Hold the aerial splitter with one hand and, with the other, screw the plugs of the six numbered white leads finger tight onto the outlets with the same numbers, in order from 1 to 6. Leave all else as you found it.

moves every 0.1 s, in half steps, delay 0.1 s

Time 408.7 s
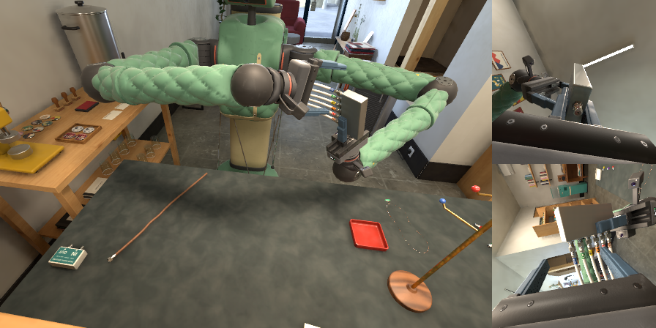C541 R556557387593516534487599490103e394571425 L565569379466407486579464549022e680585462

hold
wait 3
R489538499501484502500
R485576499503472503500
R509570510503476503500
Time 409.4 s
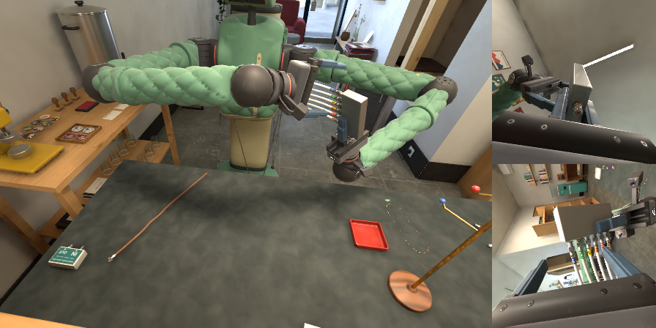C541 R556560387591516538487599490103e395573424 L565569380466407486579464549022e680585462

R539530530
R554508544
R550506545
R531512526
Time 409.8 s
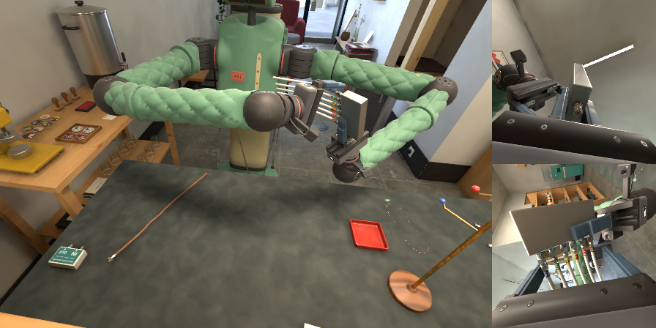C541 R561570390586517547486599490103e402579421 L565569379466407486579464549022e680585462

R505514503 L496496501
R476506483
R453496471
R442488462
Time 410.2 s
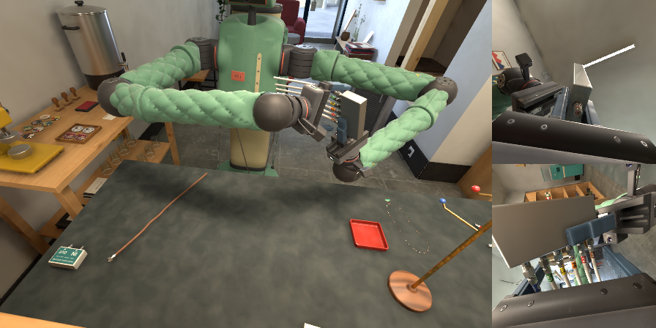C541 R564572392586517547486598489104e404581421 L565570379465407485578463549022e680585462

R443484466
R462482479
R487482498
R518490517
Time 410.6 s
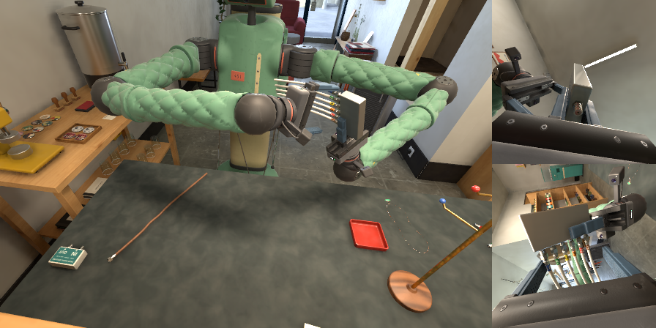C541 R555570386586518547486598489104e399580422 L565570379464408485578461550022e680585463

R542500533 L499496503
R555506541
R550508539
R531512524
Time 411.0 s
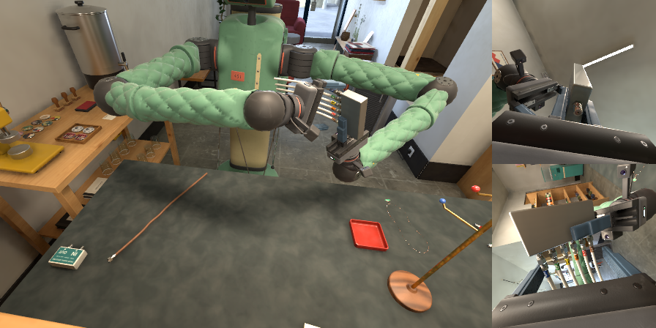C541 R561570390586517547486598490103e402580421 L566569379466407486579464549022e680585462

R506512505
R474504485e496512501 L496494501
R453494471e485506505 Le492498488
R440488464e479510507 L499490504
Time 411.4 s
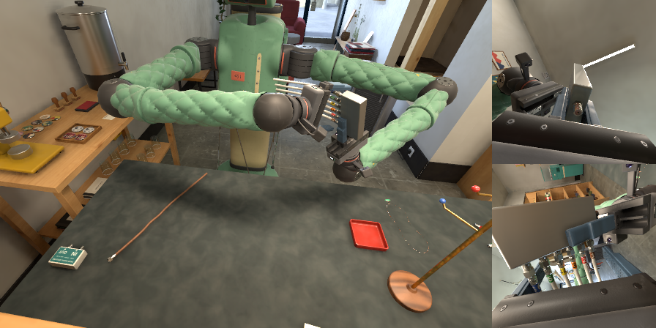C541 R564572392586517547486598489104e404581421 L565570379465407485578462549022e680585462

R443486466e483510505 Le491498486
R462484479e494506502
R489482497e506502498
R518488517e517504495
